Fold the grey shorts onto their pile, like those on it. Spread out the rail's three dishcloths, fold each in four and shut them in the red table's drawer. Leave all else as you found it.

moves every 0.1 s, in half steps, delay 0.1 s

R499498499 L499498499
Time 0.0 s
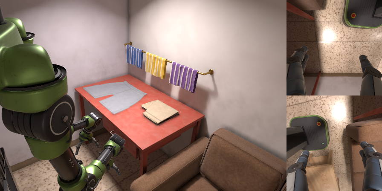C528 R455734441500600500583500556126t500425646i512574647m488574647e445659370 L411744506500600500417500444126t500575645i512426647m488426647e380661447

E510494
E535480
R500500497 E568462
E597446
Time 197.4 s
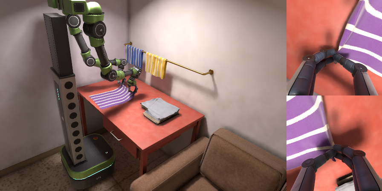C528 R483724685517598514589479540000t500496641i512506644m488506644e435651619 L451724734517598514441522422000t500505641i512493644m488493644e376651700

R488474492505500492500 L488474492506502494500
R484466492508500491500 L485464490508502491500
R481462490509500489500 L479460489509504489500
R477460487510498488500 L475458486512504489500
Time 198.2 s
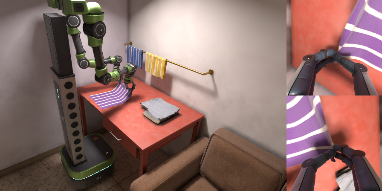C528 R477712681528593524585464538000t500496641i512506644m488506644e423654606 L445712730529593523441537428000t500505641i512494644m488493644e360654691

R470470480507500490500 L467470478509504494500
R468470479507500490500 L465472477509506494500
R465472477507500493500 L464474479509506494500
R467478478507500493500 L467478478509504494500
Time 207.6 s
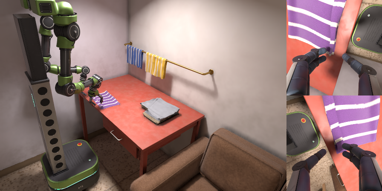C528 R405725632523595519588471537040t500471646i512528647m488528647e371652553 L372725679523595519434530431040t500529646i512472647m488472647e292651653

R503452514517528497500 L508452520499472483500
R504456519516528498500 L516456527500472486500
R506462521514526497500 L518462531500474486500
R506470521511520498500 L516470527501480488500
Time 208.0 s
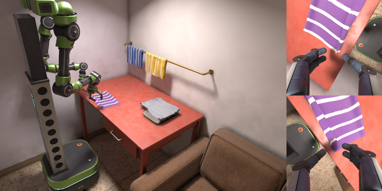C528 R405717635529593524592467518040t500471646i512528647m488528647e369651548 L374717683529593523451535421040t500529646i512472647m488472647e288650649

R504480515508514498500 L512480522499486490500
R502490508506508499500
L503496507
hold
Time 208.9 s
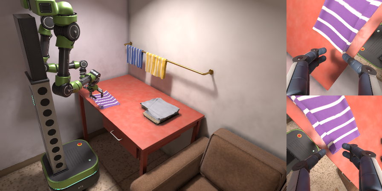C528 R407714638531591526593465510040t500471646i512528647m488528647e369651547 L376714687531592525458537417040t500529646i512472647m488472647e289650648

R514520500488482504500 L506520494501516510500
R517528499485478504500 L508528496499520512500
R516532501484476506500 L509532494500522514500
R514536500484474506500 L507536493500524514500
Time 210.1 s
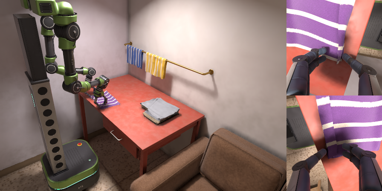C528 R413733637513599511583484553040t500471646i512528647m488528647e378655567 L379733684516598513425520437040t500529646i512472647m488472647e305654657

hold
hold
hold
R498502499499500502500t500503499i500498499m500497499 L498502496t500497499i500502499m500502499
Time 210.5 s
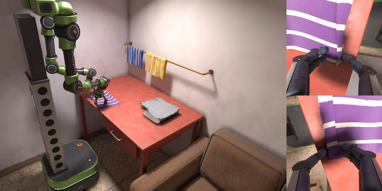C528 R413734636512599510583485554040t500471646i512528647m488528647e379655569 L379734683515598512424519438040t500529646i512472647m488472647e306654658

R498504499497500505500t500507498i500495498m500494498 L498504496t500493498i500505499m500505499
R497504498t500504499i500497499m500497499 L496502495t500498500i500502500m500502500
R495502497t500509498i500493499m500493499 L495500497t500492498i500506499m500506499
R493500496t500499501i500500501m500501501 L495498497t500499501i500502500m500502500
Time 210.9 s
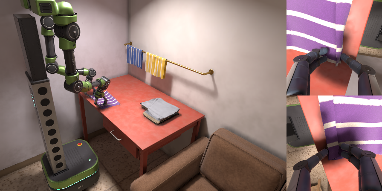C528 R413735636509599508583488555032t500476644i512524645m488524646e379655570 L379734683515598512424519438033t500525645i512475646m488475646e306654658

R492498494t500505499i500497500m500496500 L495498497t500497500i500503500m500503500
R493498496t500500501i500499501m500499501 L495498497t500490497i500508498m500508498
R493498496t500502500i500498500m500497500 L496498495t500497501i500503501m500503501
R495498497t500509497i500492498m500492498 L496498495t500501501i500500501m500500501
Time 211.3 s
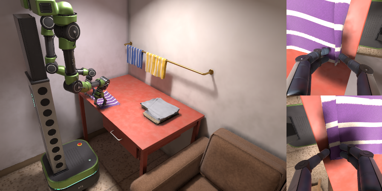C528 R412735636509599508583488555025t500479644i512522646m488521646e379655569 L378734683515598512424519438019t500518643i512481645m488481645e305654657

R495498497t500500501i500499500m500499500 L496498495t500498500i500502500m500502500
Rt500507499i500494499m500494499 L495498497t500501501i500501500m500501500
Rt500497502i500500501m500501501 Lt500495499i500504499m500504499
Rt500504499i500497500m500496499 Lt500491497i500507498m500507498
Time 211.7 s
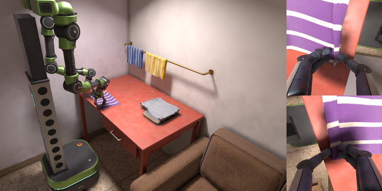C528 R411735635509599508583488555016t500484644i512517645m488517646e378655569 L378734682515598512424519438019t500518645i512482646m488482646e305654657

Rt500496501i500502501m500502501 Lt500502501i500500501m500500501
Rt500497501i500501501
hold
hold
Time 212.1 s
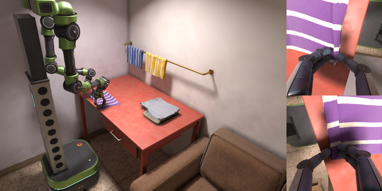C528 R411735635509599508583488555019t500482645i512518646m488517646e378655569 L378734682515598512424519438017t500518645i512483646m488483646e304654657

R497502498497500501500 L500504500i500499500m500499500
R497504498496500502500 L500506500t500499500i500501500m500501500
R497504498 Li500501500m500501500
L497502498
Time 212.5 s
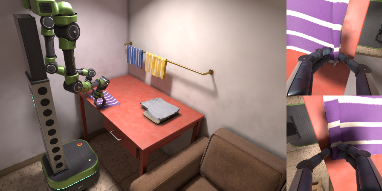C528 R411735635508599506583489555020t500481645i512518647m488518646e379655569 L378735682515598512424519438018t500519646i512483647m488483647e305654657

R496500495t500503499i500497499m500497499 Lt500496499i500503499m500503499
R494500494t500503500i500497500m500497500 Lt500497500i500503500m500503500
R492498494t500504499i500497499m500497499 L498498496t500495499i500504499m500504499
R493498496t500509497i500493498m500493498 Lt500498500i500502500m500502500
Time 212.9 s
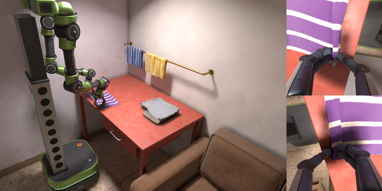C528 R410736635508599506583490555016t500483645i512516646m488516646e379655569 L378735682515598512424519438013t500516645i512486646m488486646e305654657

R493498496t500501500i500499500m500499500 L495498497t500496500i500504500m500504500
Rt500506498i500495499m500495499 L495498497t500496501
R495500497t500498501i500501501m500501501 L495498497i500504500m500504500
Rt500505499i500496499m500496499 L495496497t500495500i500505500m500504500
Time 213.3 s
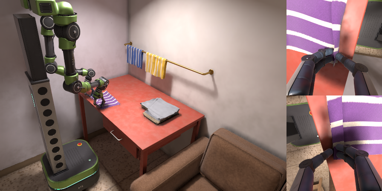C528 R409735634508599506583490555006t500489643i512511645m488511645e378655568 L377735682515598512424519438004t500511646i512490646m488490646e304654657

R495500497t500496502i500503501m500503501 L497498498t500494500m500504500
Lt500494500i500505500m500504500
Lt500494500i500505500m500505500
R497498498 L500498500t500495499i500506500m500506500
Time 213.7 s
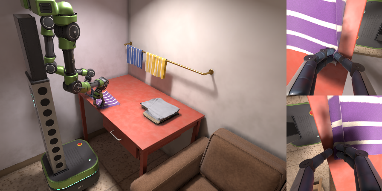C528 R409736634508599506583490555010t500486645i512513646m488513646e378655568 L377735681515598512424519438000t500508647i512492647m488492647e303654657

Lt500497498i500508499m500507499
Lt500494497i500505498m500504498
Lt500484493i500511495m500510495
Lt500475487i500517491m500516491
Lt500471483i500522488m500521489
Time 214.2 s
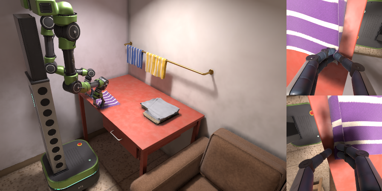C528 R409735634508599506583490555012t500485645i512514646m488514646e378655568 L377735681515598512424519438000t500508647i512494648m488494648e304654657

hold
hold
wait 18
Rt500498500i500502500m500502500
Rt500490500i500510500m500510500 L498496499
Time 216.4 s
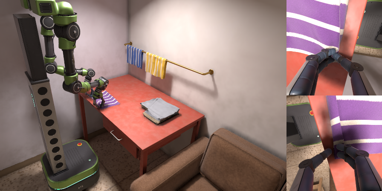C528 R409735634508599506583490555012t500485645i512514646m488514646e378655568 L377735681515598512424519438000t500505646i512495647m488495647e304654657

R500498500t500485500i500515500m500515500 L500490500501500498500
R502496504 L500482500502500497500
R503494507501500498500 L500476500505500496500
R503492507504500498500 L502472501506500494500
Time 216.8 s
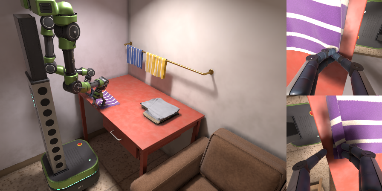C528 R409735634508599506583489555041t500471645i512528646m488528646e378655568 L377732682517598513424521438000t500505646i512495647m488495647e302654656

R504494508 L501470503507500493500
R504496508 L502468504506500492500
R505498511501500498500 L502466504506500492500
R505498511 L505466503506500492500
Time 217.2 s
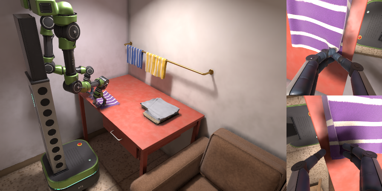C528 R410734636509599508583488555042t500470645i512529646m488529646e379655569 L378727683521596517425527439000t500504646i512495647m488495647e299653655

R507500512500500500500 L507468504507500493500
R507500512499500502500 L508470506507500493500i500520489
R505502511 L509470508507500493500
R503504507499500502500 L509472508506500492500
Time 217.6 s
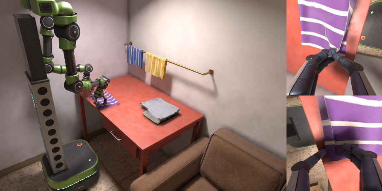C528 R411734638509599508583488555042t500470645i512529646m488529646e380655570 L379722684525595520427532440000t500504646i512495647m488495647e297653655

R501504506499500502500 L510474507504500493500
R498504503 L508480506503500495500
R499504502499500502500 L505486503504500498500
L503492502
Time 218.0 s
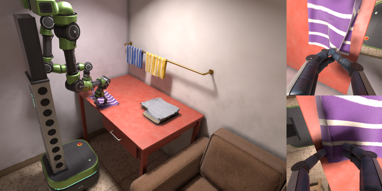C528 R411735639508599507583490555042t500470645i512529646m488529646e381655573 L381718685528593523428536441000t500504646i512495647m488495647e297653655

L500496500501500498500
hold
L498498499
hold
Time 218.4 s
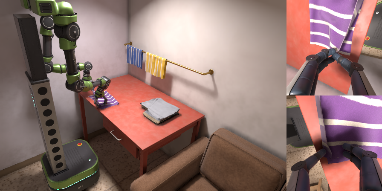C528 R412736639507600507583490555042t500470645i512529646m488529646e381655573 L381717685529593523428537441000t500504646i512495647m488495647e297653655

hold
hold
hold
hold
hold
hold
hold
hold
hold
hold
hold
hold
hold
hold
Rt500500501
hold
hold
R498500499
hold
hold
hold
hold
hold
Rt500500499
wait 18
R496496499501500498500t500502500i500498500m500498500
R493492500502500497500t500503500i500497500
R490494501m500498500
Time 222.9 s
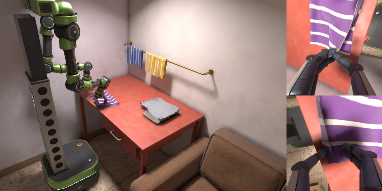C528 R411735639508599507583490555041t500471645i512529646m488529646e381655573 L381717685529593523428537441000t500504646i512495647m488496646e297653655

R490496501t500504500i500497500m500497500
R492498502501500498500t500511497i500491498m500491498
R492498502t500504500i500496500m500496500
R493498500t500502501i500497501m500497501
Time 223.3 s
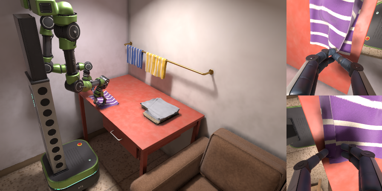C528 R410735640509599508583488555027t500479644i512522645m488523645e380655572 L381717685529593523428537441000t500504646i512495647m488496646e297653655

R493498500t500501501i500499501m500499501
R494498498t500510497i500492498m500492498
R494498498t500503500i500495500m500495500
R495500497
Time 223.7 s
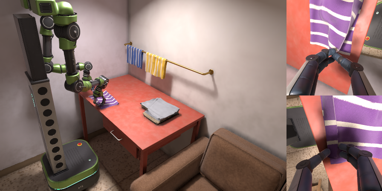C528 R409735640509599508583488555018t500484644i512518645m488519645e380655571 L381717685529593523428537441000t500504646i512495647m488496646e297653655

R495500497t500502500i500498500m500498500
R495498497t500514494i500489496m500490496
R495498497t500522489i500483493m500483493
R495498497t500519491i500485494
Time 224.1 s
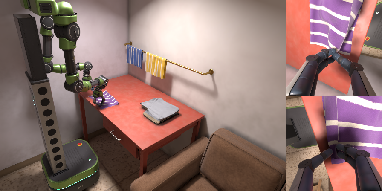C528 R408735639509599508583488555000t500495639i512508643m488509643e380655570 L381717685529593523428537441000t500504646i512495647m488496646e297653655

Rt500511496m500490497
R495498497i500492498m500492498
R495498497t500507497
R493498496t500508497i500491497m500491497
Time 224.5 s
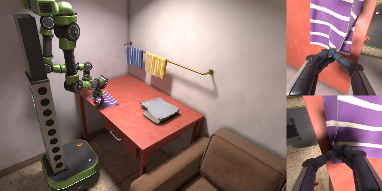C528 R408734639509599508583488555000t500499639i512505643m488505643e380655570 L381717685529593523428537441000t500504646i512495647m488496646e297653655

Rt500509496i500490496m500490496
Rt500510496
R499500497t500510495i500490496m500490496
Ri500489495
Rt500511494m500489495
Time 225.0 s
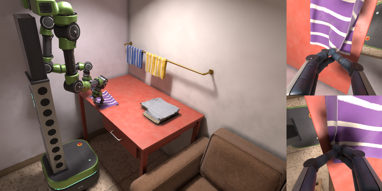C528 R407734639509599508583488555000t500500639i512504644m488504643e379655569 L381717685529593523428537441000t500504646i512495647m488496646e297653655

R499496497501500498500i500488495
R501490496502500497500
R503482495504500493500m500489495
R504476493508500491500
R506472492509500489500t500511494
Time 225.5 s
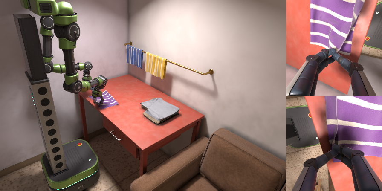C528 R408732638512599509583485554000t500500640i512503644m488504644e378655567 L381717685529593523428537441000t500504646i512495647m488496646e297653655

R507468490509500489500m500489495
R508464491509500489500t500492506i500502503m500503503
R509464494508500488500t500494506i500500503m500501503
R512464496508500488500t500494505i500502502m500501502
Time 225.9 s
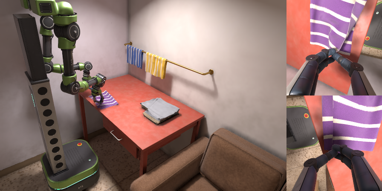C528 R409728637517597514582478553000t500499641i512504645m488505645e376654562 L381717685529593523428537441000t500504646i512495647m488496646e297653655

R513464499508500488500t500505497i500493496m500493497
R516464501508500491500t500511495i500490495m500490496
R512476501506500494500t500512494i500489495m500490495
Rt500504499i500495499m500496499
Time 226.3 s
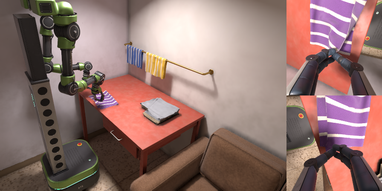C528 R412721637524595519580470552000t500497644i512503646m488504646e374654559 L381717685529593523428537441000t500504646i512495647m488496646e297653655

R500496500501500498500t500500501i500499500m500499500
R500498500
Rt500501500m500499500
Rt500501500
R498500499
Ri500499500
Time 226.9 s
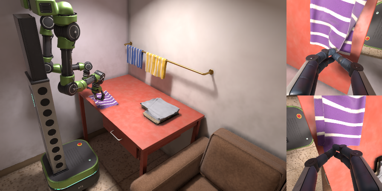C528 R412720637525595520579468552000t500496645i512504647m488505647e373653558 L381717685529593523428537441000t500504646i512495647m488496646e297653655

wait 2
Rt500500499
Ri500499499
hold
Rt500502500i500498499m500498499
Rt500503500m500497499
Rm500498499
R497498501t500499500i500501500m500500499
R493500503t500488501i500511501m500511501 L498498499
R489500505499502502500t500479500i500520500m500520500 L498496499
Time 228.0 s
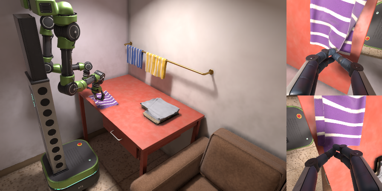C528 R412720637525595520579468552000t500495645i512505647m488505646e373653558 L381717685529593523428537441000t500504646i512495647m488496646e297653655

R485504509t500476500i500524500m500524500 L498494499501500498500
R481506511501504503500t500482500m500518500 L500494500
R477508513501504503500t500490500i500511500 L499492502
R475512512499506504500m500505500 L499492502501500498500
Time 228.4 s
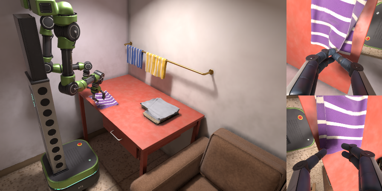C528 R410721639524595520581469550040t500471646i512528647m488528647e374654559 L381716685530593524428538441000t500504646i512495647m488496646e296653655

R478514512499506504500 L497490501502500497500
R482516510497506505500 L498490499
R485518509496504507500 L498490499504500498500
R487522508494504508500 L500490500
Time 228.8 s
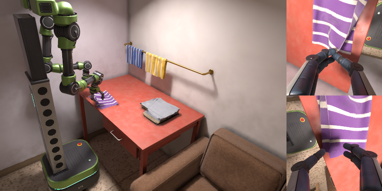C528 R406723641522596518583472548046t500468646i512531647m488531647e376654560 L381714686531592525429539442000t500504646i512495647m488496646e295652654

R491524506496504509500 L499490502502500497500
R492526504496506509500 L499490502
R492526504496506509500 L497490501502500497500
R493526503494504508500 L498490499
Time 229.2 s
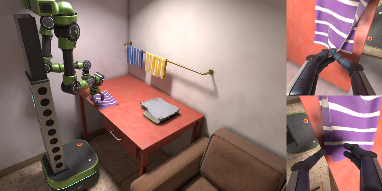C528 R404728642517597514586478546046t500468646i512531647m488531647e377654564 L381713686532591526429541442000t500504646i512495647m488496646e294652654

R495526504494502508500 L498490499
R496524502493500507500 L500492500501500498500
R498522503493500507500 L499492502
R497518501 L497494501501500498500
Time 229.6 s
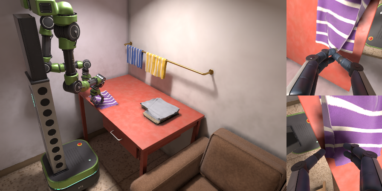C528 R403732643513599510587484546046t500468646i512531647m488531647e379655568 L381711686533591527430543443000t500504646i512495647m488496646e294652654

R499512502497500505500 L498494499501500498500
R498506499
hold
hold
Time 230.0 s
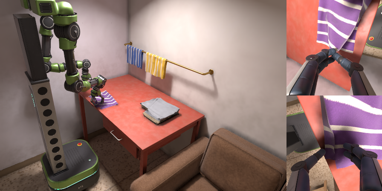C528 R403735643510599508588487546046t500468646i512531647m488531647e380655571 L381711686534590527430543443000t500504646i512495647m488496646e293652654

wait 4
R497500501t500501500i500499500m500499500
R495502504498504503500m500498500
R492504509494506508500t500502500i500497500m500497500
R490504512t500504499i500496499m500497499
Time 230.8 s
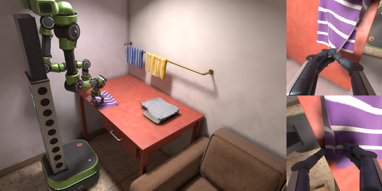C528 R403735644509599507589489545044t500469646i512530647m488530647e380655571 L381711686534590527430543443000t500504646i512495647m488496646e293652654

R488502514t500504500m500497500
R484500513t500506499i500495499m500495499
R484498513t500503500i500497500m500497500
R488498507t500504499i500497500m500497500
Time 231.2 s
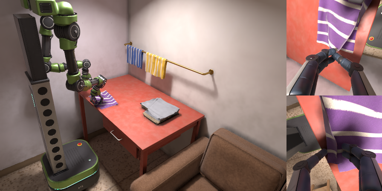C528 R401736646507600505589492544035t500474645i512526646m488526646e381655574 L381711687534590527430543443000t500504646i512495647m488496646e293652654

R492498502t500509498i500493499m500493499
Rt500501500i500499500m500499500
R497498498t500507499i500495499m500494499
R497498498t500499502i500499501m500499501
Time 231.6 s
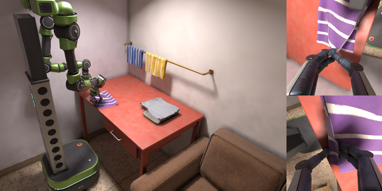C528 R399735647507600505589492544025t500479644i512522646m488522646e381655574 L381711686534590527430543443000t500504646i512495647m488496646e293652654

R495498497t500503500i500497500m500497500
Rt500500501i500499501m500499501
Rt500504499i500498500m500497500
R497500498t500511496i500492497m500492497
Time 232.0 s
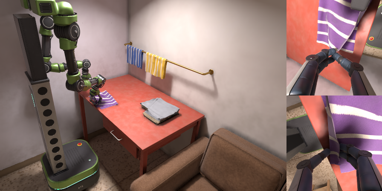C528 R399735647507600505589492544021t500481645i512519646m488519646e381655574 L381711686534590527430543443000t500504646i512495647m488496646e293652654

R495500497t500503500i500495500m500495500
R495498497
Rt500497502i500502501m500501501
R495496497t500508497i500495498m500494498
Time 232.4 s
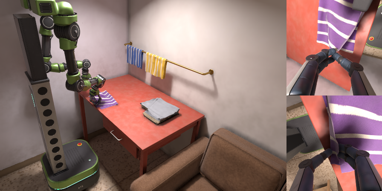C528 R398735646507600505589492544012t500486644i512515646m488514646e381655573 L381711686534590527430543443000t500504646i512495647m488496646e293652654

Rt500503501i500496501m500496501
R495498497t500502501i500497501m500497501
R497498498t500500502i500498501m500498501
Rt500503501i500495500m500495500
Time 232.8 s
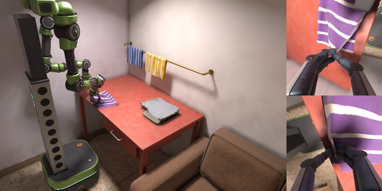C528 R398735646507600505589492544005t500489645i512512647m488511647e381655573 L381711686534590527430543443000t500504646i512495647m488496646e293652654

Rt500504500m500495500
Rt500505500i500495500m500495500
R501498498t500505500i500495500m500495500
Rt500506500i500494500m500494500
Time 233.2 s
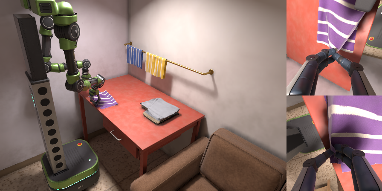C528 R398735646507600505589492544000t500492646i512508647m488507647e381655573 L381711686534590527430543443000t500504646i512495647m488496646e293652654

Rt500502499i500493499m500493499
R500500500t500507497i500494498m500495498
Rt500517492i500487494m500487494
Rt500526486i500481490m500481490
Rt500529483i500478488m500478488
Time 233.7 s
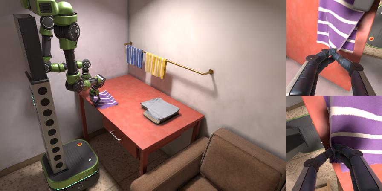C528 R398735646507600505589492544000t500494646i512505648m488505648e381655573 L381711686534590527430543443000t500504646i512495647m488496646e293652654

hold
hold
hold
R499496497
